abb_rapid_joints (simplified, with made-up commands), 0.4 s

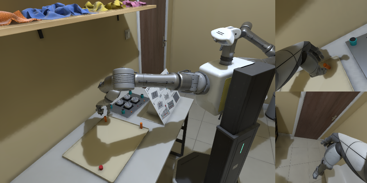R joints -15 85 52 128 90 -91 31, 427 -521 362, 0 0 -100, 100 0 0, 104, tips 9 -10 133, 25 112 135, 7 113 135, -11 113 131. L joints 77 107 -106 99 -118 40 -105, 475 645 79, 0 -1 -100, -71 -71 0, 34, tips 14 -26 134, 25 -76 135, 7 -76 135, -11 -43 71. Torso joints 665. Base. Camera -539 856 819, 78 -38 -49, -46 -89 -5
T_ROB_R: MoveAbsJ [-14.6,84.9,51.5,127.6,90.3,-90.7,30.6], v10, fine, tool0;
T_ROB_R: g_MoveTo 103.7;
T_ROB_R: Set_thumb [8.8,-10.0,133.1];
T_ROB_R: Set_index [24.9,112.2,134.9];
T_ROB_R: Set_middle [6.5,112.7,135.3];
T_ROB_R: Set_ring [-11.4,113.1,131.3];
T_ROB_L: MoveAbsJ [76.5,106.7,-106.1,99.4,-118.2,39.6,-104.7], v10, fine, tool0;
T_ROB_L: g_MoveTo 34.1;
T_ROB_L: Set_thumb [14.5,-25.7,134.0];
T_ROB_L: Set_index [25.4,-76.0,135.5];
T_ROB_L: Set_middle [6.7,-75.9,134.8];
T_ROB_L: Set_ring [-10.8,-43.3,71.2];
Set_torso [664.5];
Set_base [0.0,0.0,0.0];

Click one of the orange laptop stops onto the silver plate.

T_ROB_L: MoveAbsJ [75.8,106.1,-106.4,99.1,-119.2,38.9,-103.5], v20, fine, tool0;
T_ROB_L: g_MoveTo 34.3;
T_ROB_L: Set_thumb [14.3,-25.8,134.0];
T_ROB_L: Set_index [25.4,-76.1,135.5];
T_ROB_L: Set_middle [6.7,-75.8,134.8];
T_ROB_L: Set_ring [-10.8,-43.7,70.9];
Set_base [0.0,0.1,0.0];
